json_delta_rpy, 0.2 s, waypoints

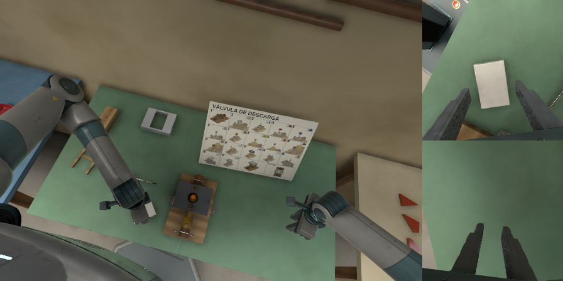R 427 -435 148, 0 0 -100, 99 -12 0, 31. L 277 90 48, 0 0 -100, 69 73 0, 76. Base. Camera 165 -131 1037, 45 8 -89, 36 -93 10

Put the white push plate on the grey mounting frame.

{"right": {"position": {"x": 0.0, "y": 0.4, "z": -0.1}, "rotation": {"roll": 0.5, "pitch": -0.1, "yaw": 0.0}}, "left": {"position": {"x": -0.2, "y": 1.2, "z": -3.4}, "rotation": {"roll": -0.2, "pitch": -0.1, "yaw": 0.1}}, "base": {"forward": -0.2, "left": -0.3, "turn_left": 0.0}}
